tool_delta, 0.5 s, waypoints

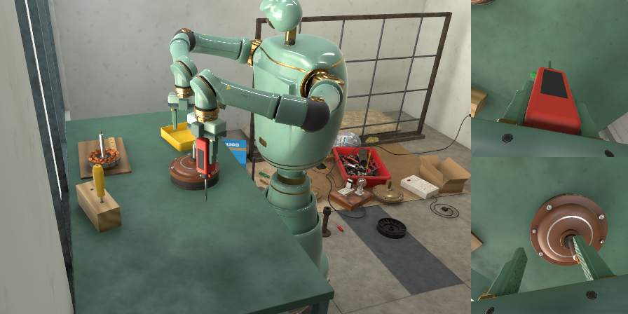R -157 659 1454, 1 100 -4, 100 -1 -3, 63. L -63 598 1119, 0 100 0, 75 0 -66, 42. Base. Camera 842, 2 47 88, 100 -4 0

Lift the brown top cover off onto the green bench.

R480533518500505499500 L500500499500500500490
